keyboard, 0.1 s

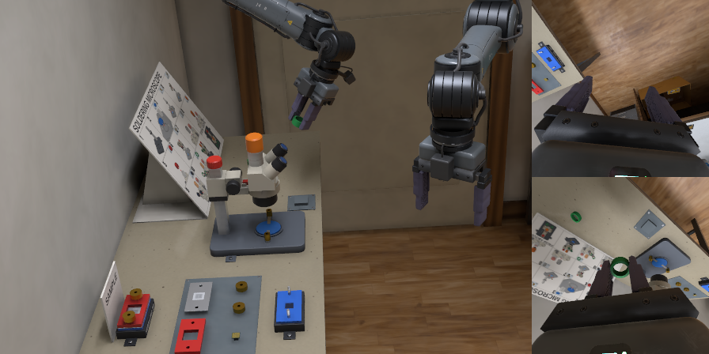R 4 820 1703, -47 88 2, 59 33 -73, 31. L 241 714 1094, 0 100 0, 80 0 -60, 94. Base. Camera 1027, -5 49 87, 100 10 0

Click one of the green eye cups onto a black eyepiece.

R> a4 r10 s21 j2 x31
